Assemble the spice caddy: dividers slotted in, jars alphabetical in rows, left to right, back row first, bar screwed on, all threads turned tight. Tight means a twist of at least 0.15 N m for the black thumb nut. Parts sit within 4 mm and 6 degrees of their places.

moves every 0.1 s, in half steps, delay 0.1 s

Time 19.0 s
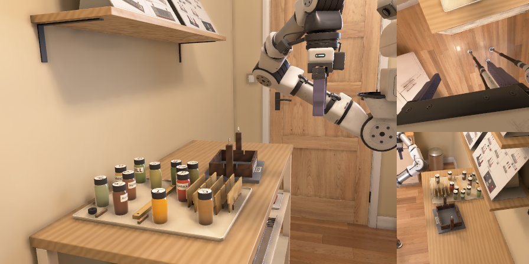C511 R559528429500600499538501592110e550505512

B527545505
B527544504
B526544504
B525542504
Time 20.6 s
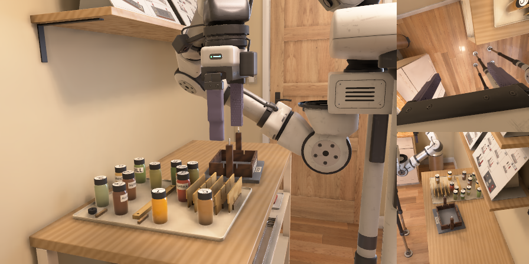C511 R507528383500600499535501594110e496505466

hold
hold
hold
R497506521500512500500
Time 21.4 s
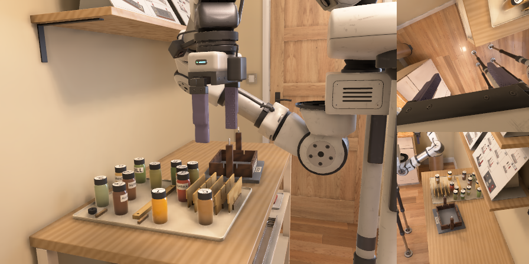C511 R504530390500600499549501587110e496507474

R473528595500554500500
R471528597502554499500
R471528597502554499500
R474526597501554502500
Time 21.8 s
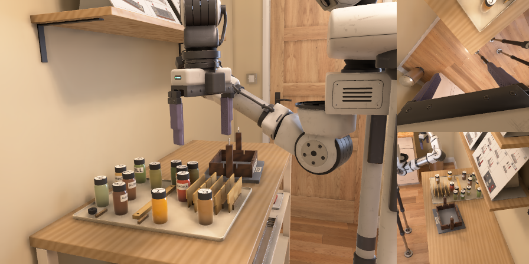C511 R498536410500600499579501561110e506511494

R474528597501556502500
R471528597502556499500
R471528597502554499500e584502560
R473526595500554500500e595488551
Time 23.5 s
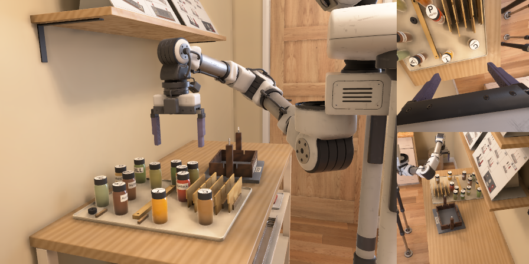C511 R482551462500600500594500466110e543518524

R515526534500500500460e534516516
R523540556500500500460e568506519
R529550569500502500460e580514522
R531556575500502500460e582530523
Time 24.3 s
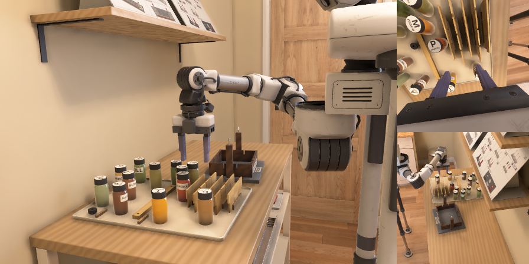C511 R493569487500600500594500465052e569525530

R523564559503500500473
R515554537
R508540516500500500500
R502522506
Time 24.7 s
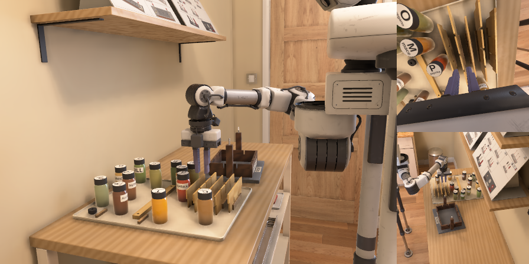C511 R497582497500600501594500465018e580534532

hold
hold
R499500498
hold
hold
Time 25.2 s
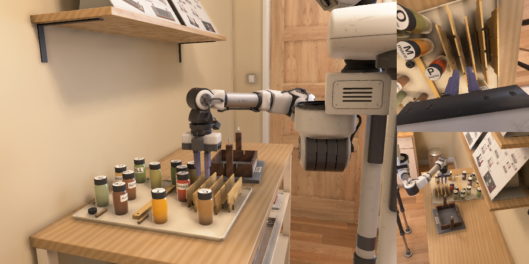C511 R497583498500600500594500465018e580535532

hold
R506510516
R511522529
R510536531
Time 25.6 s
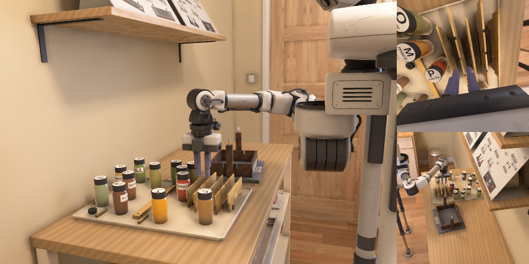C511 R498585500500600500594500465018e581536532

R506546523
R503546513
R502536506
R501518502
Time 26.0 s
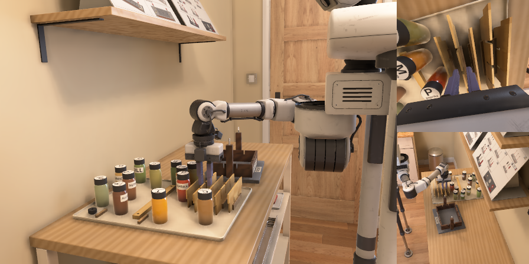C511 R499594504500600500594500465018e585541532

R502506499
hold
hold
R500500500500500500482
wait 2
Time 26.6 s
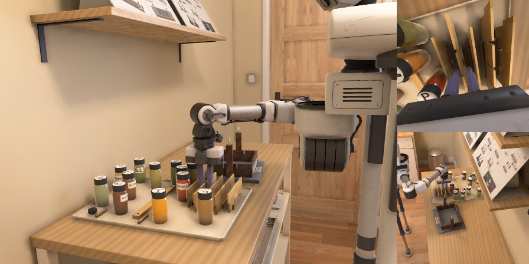C511 R499595504500600500594500465018e585542532

hold
hold
hold
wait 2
R500476500
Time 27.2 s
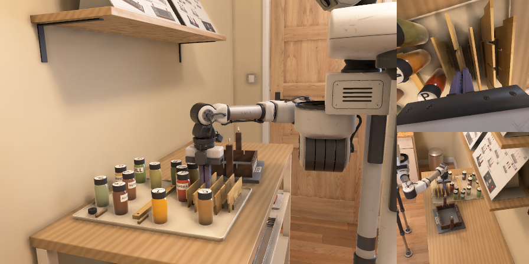C511 R499595504500600500594500465003e585542532

R500452503
R502428512
R505418525
R512424549500498500500e524450485
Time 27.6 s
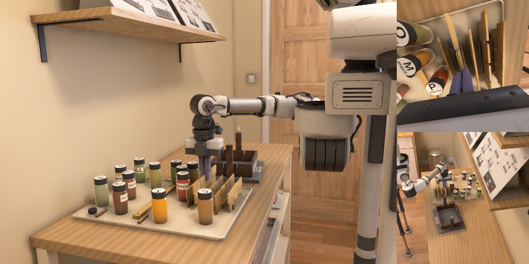C511 R499587505500600500593500465003e585538532

R519436576e536448481
R523446590500496500500e534462482
R527450592e530478486
R531450591500496500500e530464480
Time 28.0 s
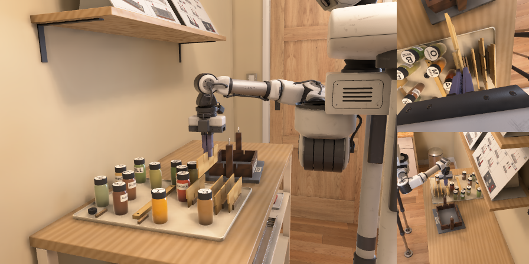C511 R503572519500600500594500466003e592529528

R536450590502496499500e529460479
R539450587502496499500e523472484
R540450586500496500500
R546450587500496500500
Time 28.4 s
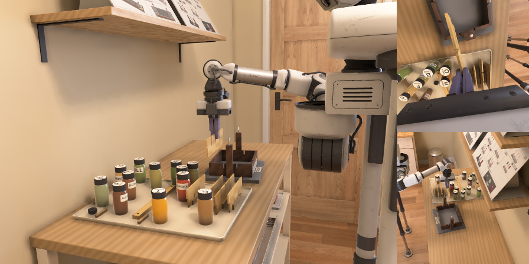C511 R510562538500600500595500469003e597523525

R551452583502496499500
R555462582502496499500
R559472584502496499500
R563488583500496500500e518488487
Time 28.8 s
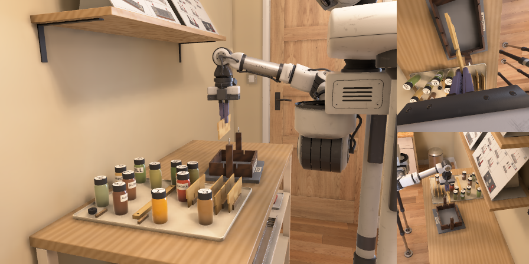C511 R521552556500600500596500472003e600521523

R563498575500496500500e517478483
R552502556
R534502537503498500500
R517502520
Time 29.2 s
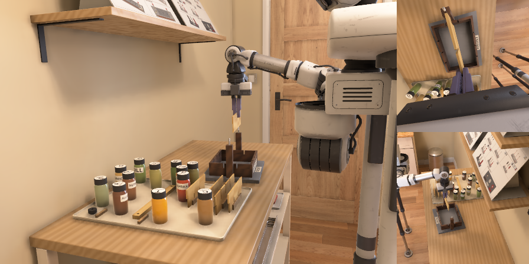C511 R533550571500600500597500474003e603519521

hold
hold
hold
hold
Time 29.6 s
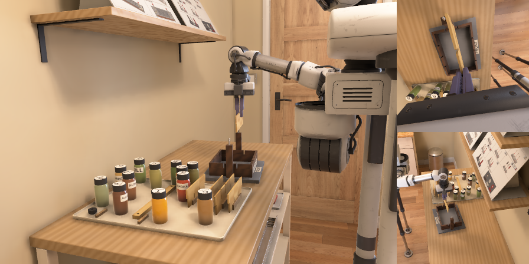C511 R535551574500600501597500475003e604519521

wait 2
R500478500
R500458500
R500460500
R501482502497500500500
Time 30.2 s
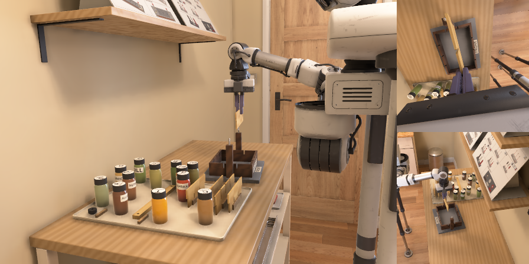C511 R535546574500600501597500475003e603517520

R503516503
R503548503496502501500
R505580506496502501500
R506600508494502502500
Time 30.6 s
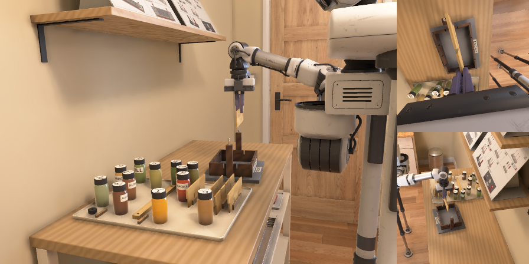C511 R536548574500600499597500474003e603518521

R505608506494502502500
R504602505
R503580503497500503500
R501556502
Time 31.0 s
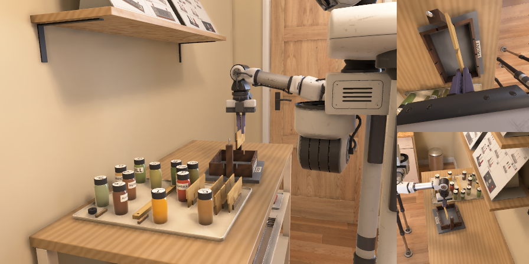C511 R537570576499600495596500473003e607530523

R501528502
hold
hold
hold
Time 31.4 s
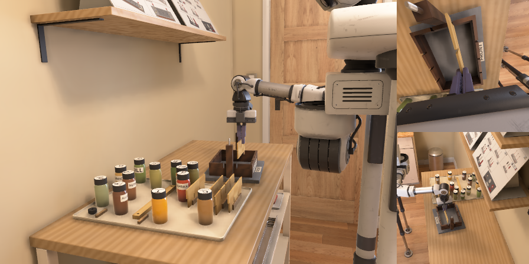C511 R537578576498600494596501473003e608534523

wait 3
R499502498
R499506498
R500510497500500497500
R501512502
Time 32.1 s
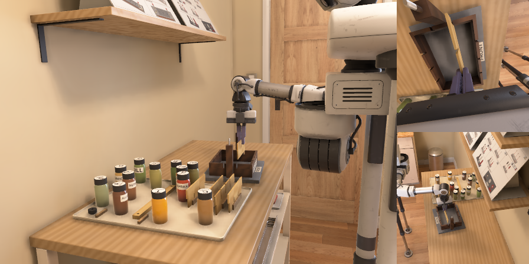C511 R537578576498600494596500473003e608534523

R501510504
R502510506
R501510504501500502500
R500510500503500500500
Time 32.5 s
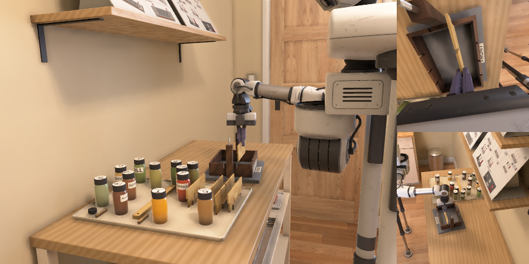C511 R537581576499600494596499473003e608535524

R500512500504500499500
R500514500504500499500
R500512500504500499500
R502512499504500499500
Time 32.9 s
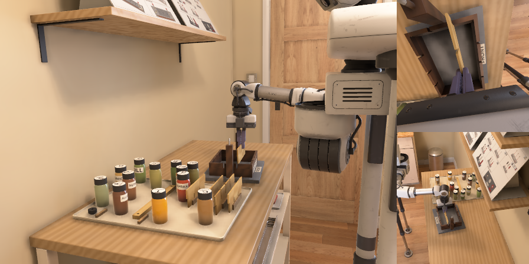C511 R537583576499600497596500474003e609536523

R502512499504500499500
R500514500
R500512500502502499500
R499512498502502499500
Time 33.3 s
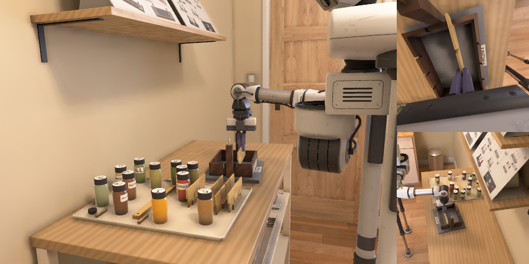C511 R537586576500600499596500473003e610537523

R499512498504500499500
R499512498
R500510500
R501508502
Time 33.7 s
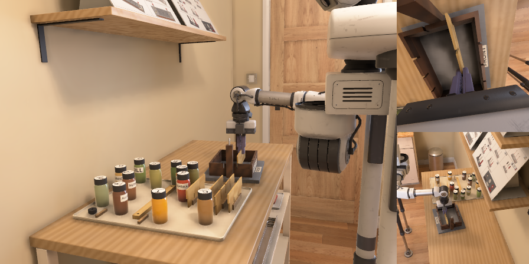C511 R537588575500600501596500473003e611538523

R498506501
R496504501
R494504502
R493506504
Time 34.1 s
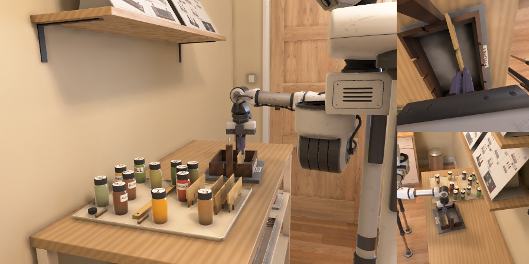C511 R537588576500600501596500473003e610538523

R491506502
hold
R498506501
R500506500
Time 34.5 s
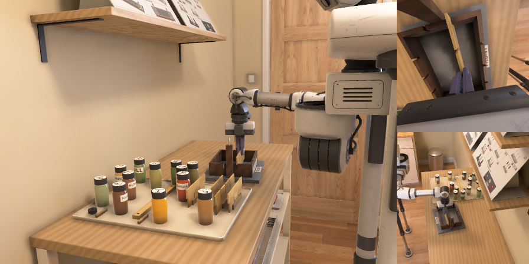C511 R536589576501600501596499473003e609538524

R500510500
R500510500
R500512500
R500512500
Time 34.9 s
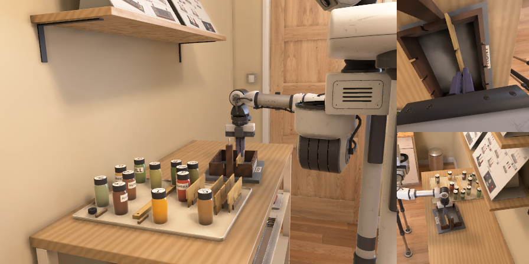C511 R536591576500600501596500473003e610539523

R500512500
hold
hold
R500502500500500500515
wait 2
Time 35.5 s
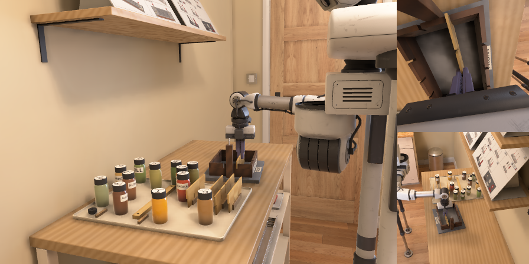C511 R536593576500600501596500473003e610540523

hold
hold
hold
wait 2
R500474500
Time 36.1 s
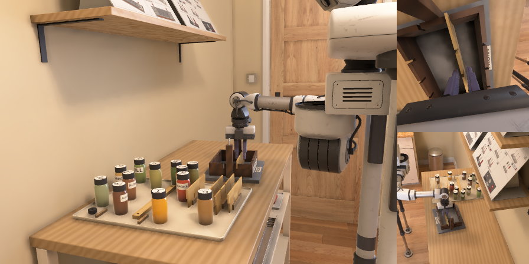C511 R536593576500600501596500473018e610540523

R503450497
R504436486
R507440468
R510460437500502500500
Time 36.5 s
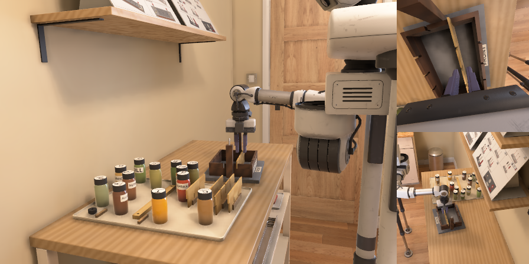C511 R537585575500600501596500473018e611536523

R514486410499504498500
R511500395499504498500
R505506387
R495508385498504501500
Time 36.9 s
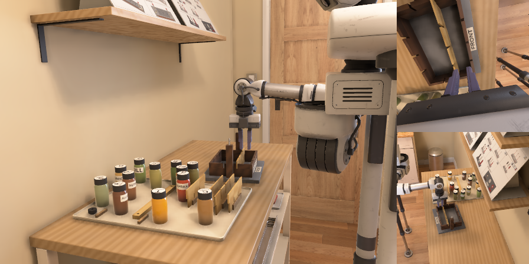C511 R539580558501600501596500471018e619532517

R489508387
R479508387497504500500
R470508389e496482498
R462506391497504500500
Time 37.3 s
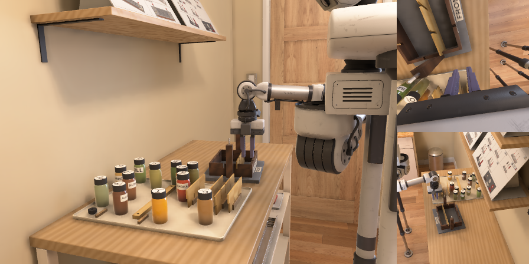C511 R537581534500600501595500469018e624531513

R454506395498504501500
R444508398498504501500
R438508403
R433506410500504500500
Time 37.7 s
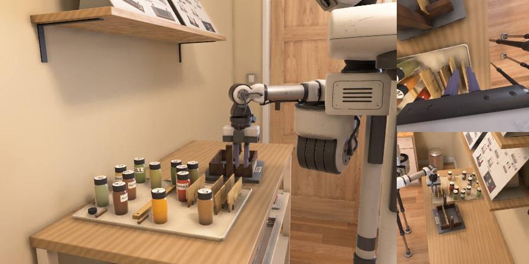C511 R528582512500600501594500467018e618527516

R432506419
R443504438498502501500
R460504458
R479502478
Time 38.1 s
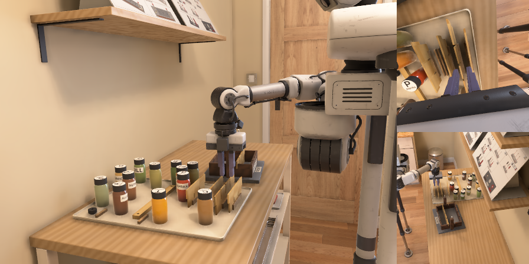C511 R514583495501600501594500465018e600521523

hold
hold
hold
hold
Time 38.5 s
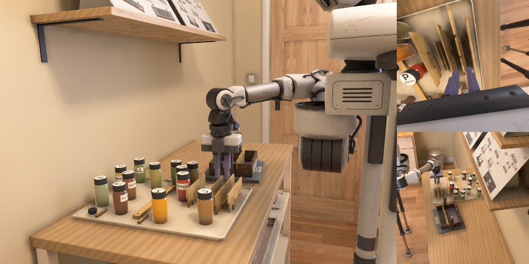C511 R512584492500600500594500465018e596520524

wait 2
R506508516
R511520529
R513536531
R509546524
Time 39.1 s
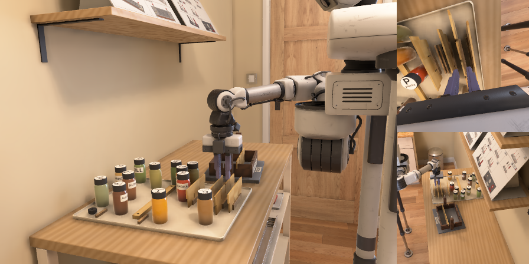C511 R513586495500600500593500465018e599522524

R505544512
R501534504
R500520500500502500500
hold
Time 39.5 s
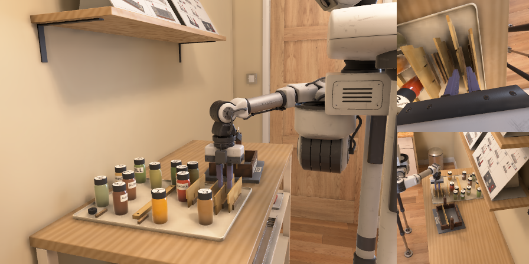C511 R514594499500600500594500465018e600526525

R500500500500500500500
hold
R500500500500500500482
R500500500
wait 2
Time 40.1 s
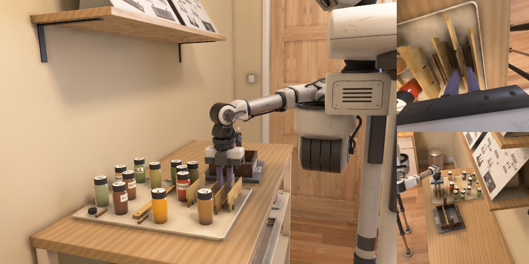C511 R514595499500600500593500464018e600527525

hold
hold
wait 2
R500476500
R500452503
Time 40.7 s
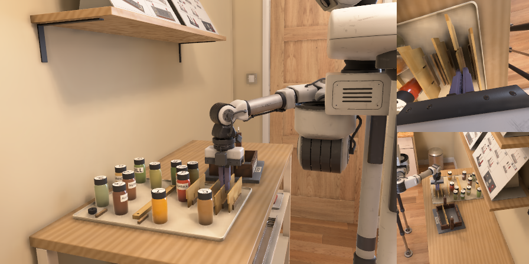C511 R514595499500600500593500464003e600527525

R495428512
R489414525
R481418549499498498500
R476432572497496500500
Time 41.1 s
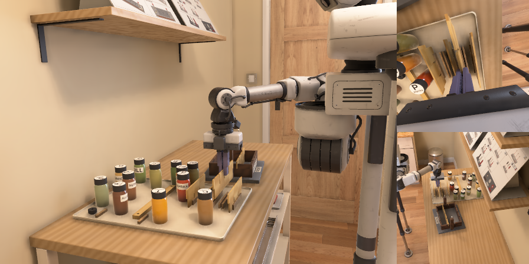C511 R513581501500600500593500464003e601521523

R472450588e487490503
R476462596498498501500
R482468601498496501500
R492470603
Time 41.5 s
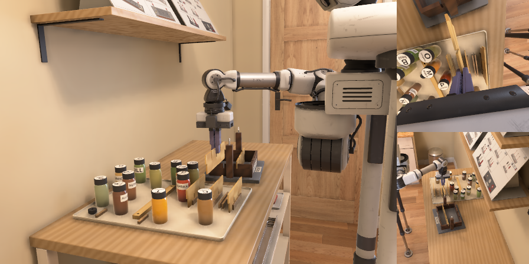C511 R508569518500600498594499466003e598519523

R498470603500496500500
R506470604501496502500
R515470602500496503500
R523470600498498501500
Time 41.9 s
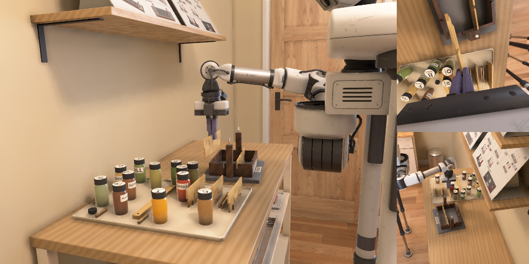C511 R507563540499600497595500469003e595521525

R532470598498498501500
R538470596500496500500
R545470592500496500500
R549472587500496500500
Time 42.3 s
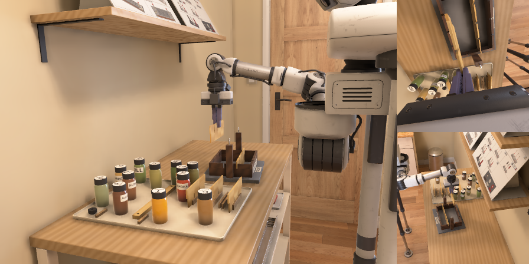C511 R514556561498600495596500471003e593522526

R547486575500498500500
R541506559500498500500
R528540537
R514570517
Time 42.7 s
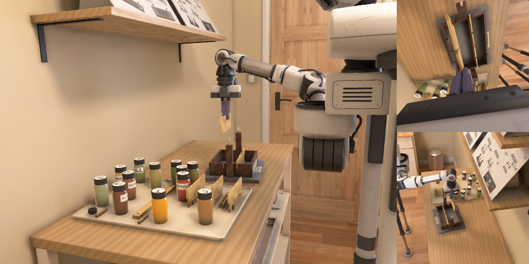C511 R523554577498600494596500473003e592522526

R505590506
R501592502
R500576500
R500552500
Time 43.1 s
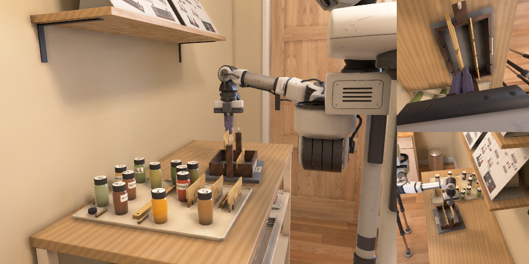C511 R525571579499600494596500473003e596530528

R500526500
hold
hold
hold
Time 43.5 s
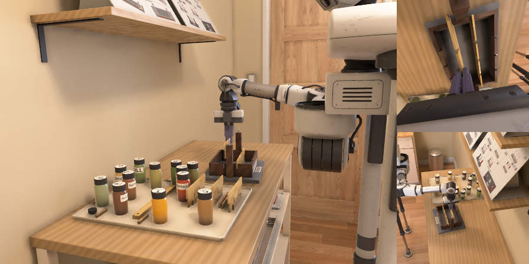C511 R525578579498600494596500473003e597534528

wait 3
R500502500
R499506498
R499510498
R500512503
R502510506
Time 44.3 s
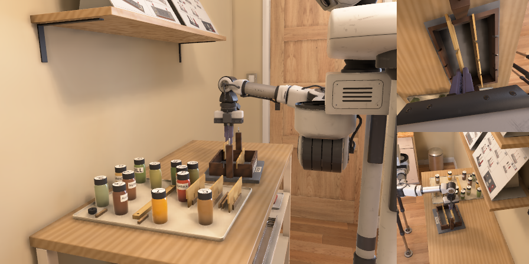C511 R525579579498600494596500473003e597535528

R502510506
R500510503502500499500
R498512501
R500514500504500499500
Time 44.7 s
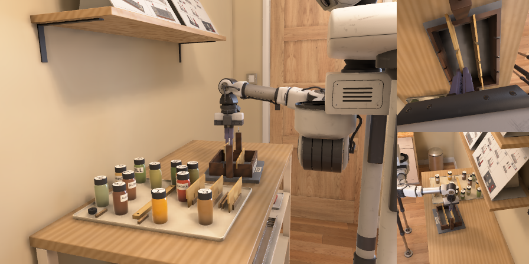C511 R525581580499600494596500473003e597536528

R500514500504500499500e507496496
R502512499504500499500
R502510499504500499500
R502512499
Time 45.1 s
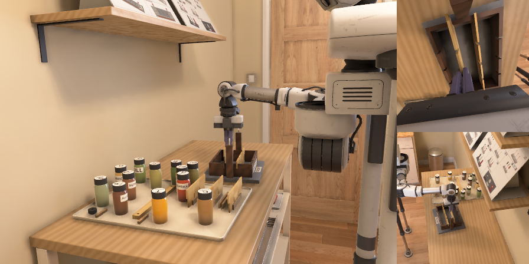C511 R525583579499600497596500473003e598535528

R500512500502500499500
R500512500503500497500
R500512500504500499500
R500512500
